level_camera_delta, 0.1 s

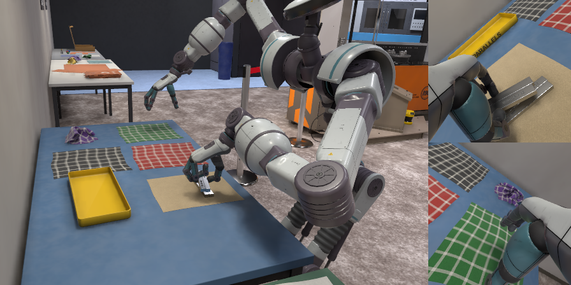R -243 444 1811, 0 100 0, -93 0 -37, 119, tips 21 -14 152, 30 130 154, 6 130 155. L -16 547 1147, -1 100 1, 99 1 16, 13, tips 24 -36 133, 26 -83 135, 9 -55 78. Base. Camera 1433, 1 33 94, 100 -4 0

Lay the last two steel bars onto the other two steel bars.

R500500500500500500500t500500500i500500500 L501503513499489500487t501487494i502513495m500500501
